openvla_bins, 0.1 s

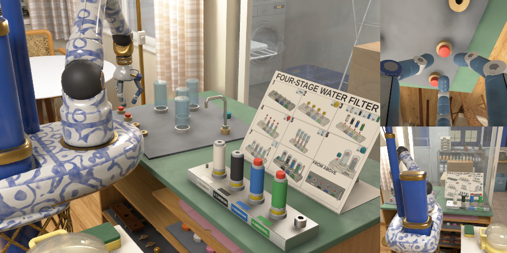R -243 -98 1736, 1 92 38, -98 8 -18, 34, tips 0 -24 146, 22 12 146, -22 13 146. Base. Camera 659, -1 -92 -38

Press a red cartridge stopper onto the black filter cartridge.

128 138 131 128 128 128 62 128 128 128 128 128 128 128 128 128 128 128 128
